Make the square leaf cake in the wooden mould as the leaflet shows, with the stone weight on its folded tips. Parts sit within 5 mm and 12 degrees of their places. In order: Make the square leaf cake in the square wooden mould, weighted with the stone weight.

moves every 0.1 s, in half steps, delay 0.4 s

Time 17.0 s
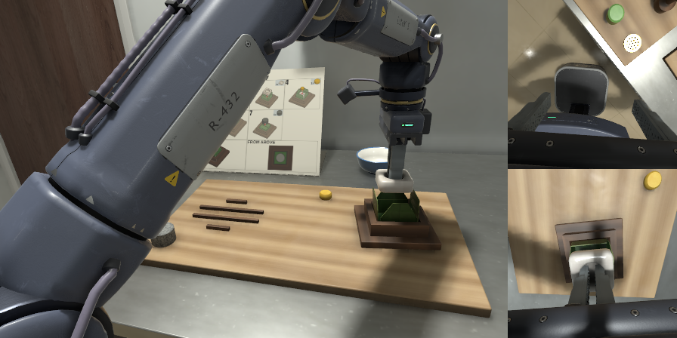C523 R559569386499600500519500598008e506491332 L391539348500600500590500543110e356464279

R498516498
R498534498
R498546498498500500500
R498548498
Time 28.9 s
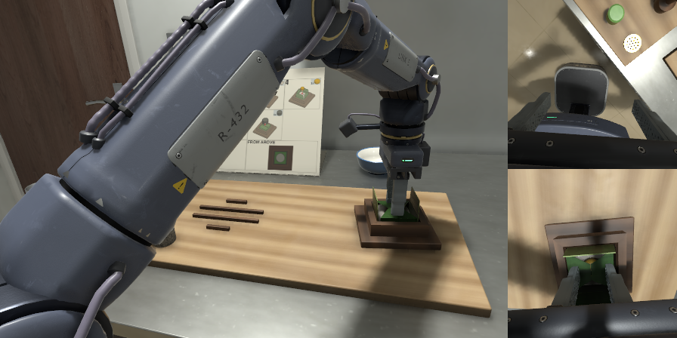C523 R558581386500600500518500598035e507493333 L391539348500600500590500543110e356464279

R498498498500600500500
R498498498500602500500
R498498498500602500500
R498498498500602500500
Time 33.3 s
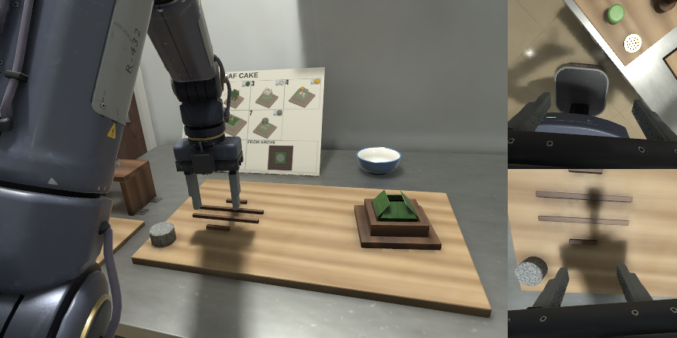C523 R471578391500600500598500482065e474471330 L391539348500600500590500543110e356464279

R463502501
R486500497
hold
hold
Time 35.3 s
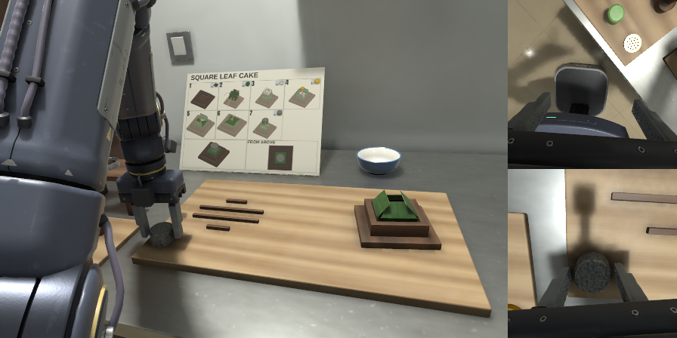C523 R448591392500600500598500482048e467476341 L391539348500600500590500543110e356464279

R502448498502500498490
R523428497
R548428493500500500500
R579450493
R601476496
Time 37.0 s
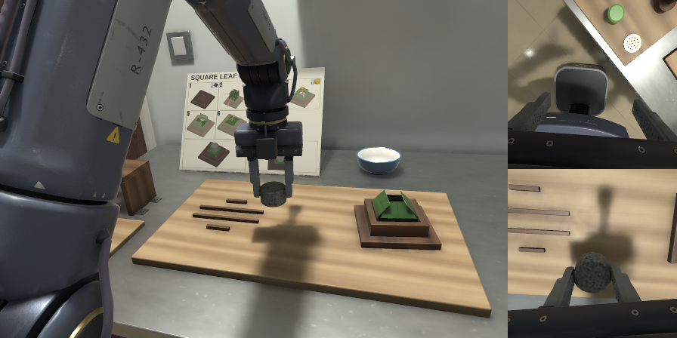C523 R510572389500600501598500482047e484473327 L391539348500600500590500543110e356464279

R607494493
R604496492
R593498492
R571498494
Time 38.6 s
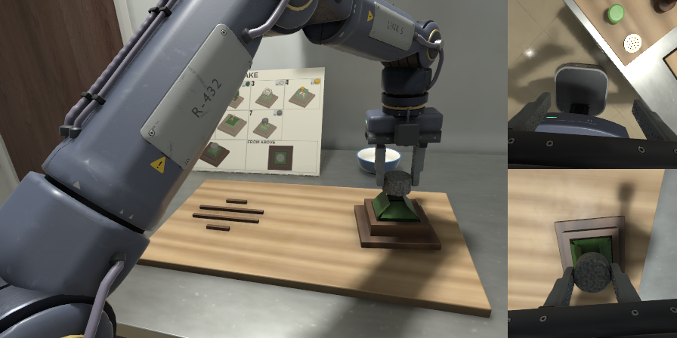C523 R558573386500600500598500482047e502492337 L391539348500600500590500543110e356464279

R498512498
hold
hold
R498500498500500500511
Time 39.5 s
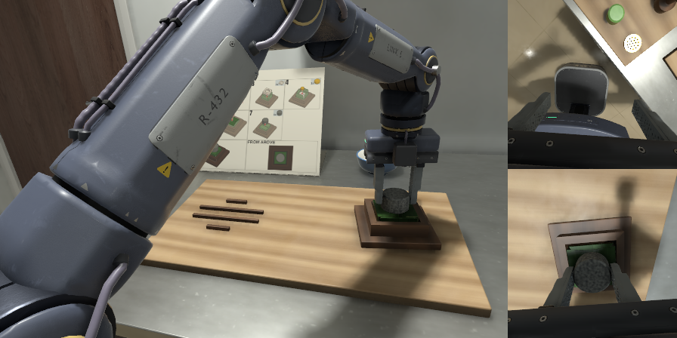C523 R558580387500600500598500482047e502494339 L391539348500600500590500543110e356464279

R498484498500500500517
R498456498
R498426498
R500404498
R501400496
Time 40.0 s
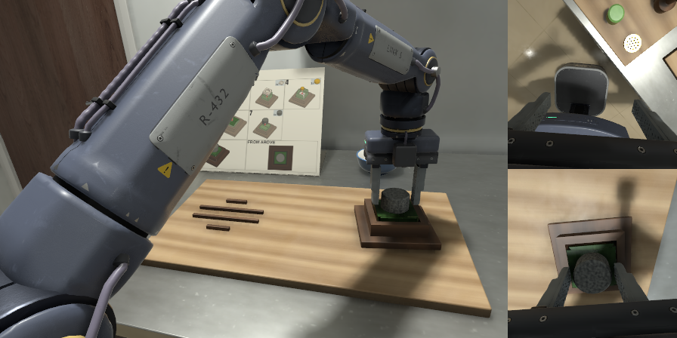C523 R558580386500600500598500482065e502493339 L391539348500600500590500543110e356464279

R499416496
R498440498
R498468498
hold
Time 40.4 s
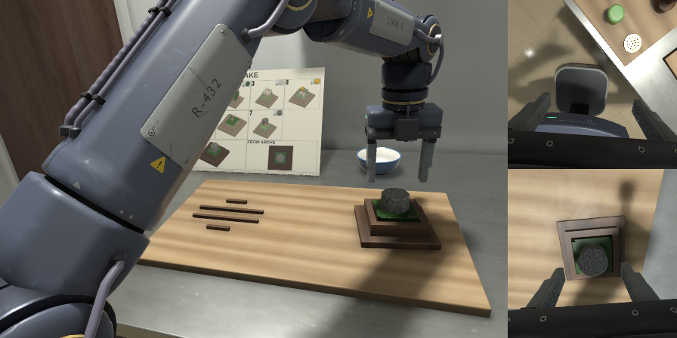C523 R558563387500600500598500482075e500489336 L391539348500600500590500543110e356464279

hold
hold
hold
hold
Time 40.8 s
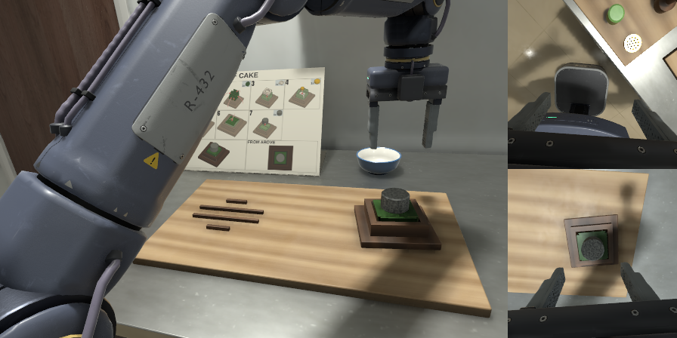C523 R558553387500600500598500482075e499488335 L391539348500600500590500543110e356464279

hold
hold
hold
hold
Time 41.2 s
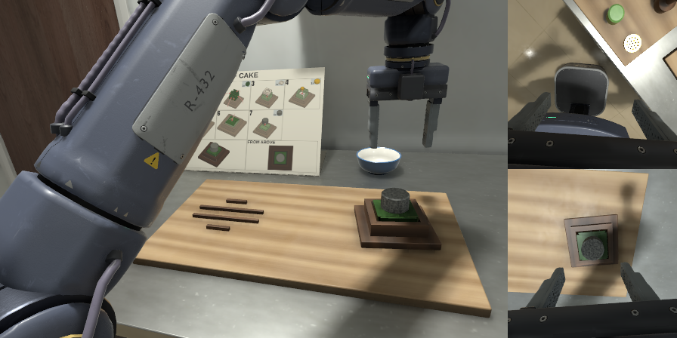C523 R558553387500600500598500482075e500488335 L391539348500600500590500543110e356464279

hold
hold
hold
hold
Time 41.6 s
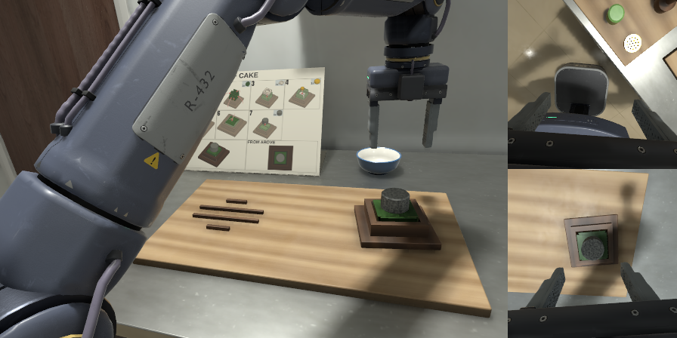C523 R558553387500600500598500482075e500488335 L391539348500600500590500543110e356464279

done
